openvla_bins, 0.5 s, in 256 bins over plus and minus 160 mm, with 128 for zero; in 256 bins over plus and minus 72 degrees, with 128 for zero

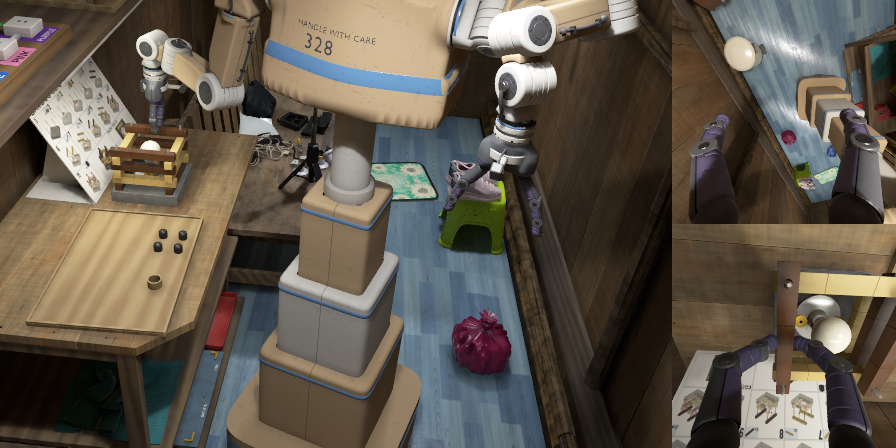R -493 -270 1986, -9 82 57, -5 57 -82, 14, tips 0 -14 146, 0 16 146. L 259 -13 1178, -7 81 58, -92 -28 28, 126, tips 0 75 146, 0 -74 147. Base. Camera 1113, 7 -82 -57

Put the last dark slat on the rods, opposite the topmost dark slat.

128 128 128 128 128 128 46 128 118 131 128 139 131 128 128 128 128 128 128 255 128 128 128 128 128 128 128 128 128
